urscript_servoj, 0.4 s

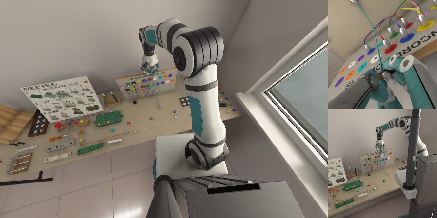R joints -21 30 84 0 63 11, 625 220 276, 4 1 -100, 98 19 4, 38, tips 0 28 100, 15 -5 147, 16 22 147, -16 22 147, -16 -5 146. Torso joints 709. Base. Camera 8 183 837, 48 -4 -88, -8 -100 0
servoj([-0.3721, 0.5261, 1.4742, -0.0064, 1.1022, 0.1879])
rq_move(193)
set_thumb([0.000, 0.028, 0.100])
set_index([0.015, -0.005, 0.147])
set_middle([0.016, 0.022, 0.147])
set_ring([-0.016, 0.022, 0.147])
set_little([-0.016, -0.005, 0.146])
set_torso([0.709])
set_base([0.000, 0.000, 0.0000])

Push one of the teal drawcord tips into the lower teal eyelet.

rq_move(233)
set_thumb([0.000, 0.028, 0.101])
set_index([0.015, -0.005, 0.146])
set_middle([0.010, 0.013, 0.147])
set_ring([-0.010, 0.014, 0.147])
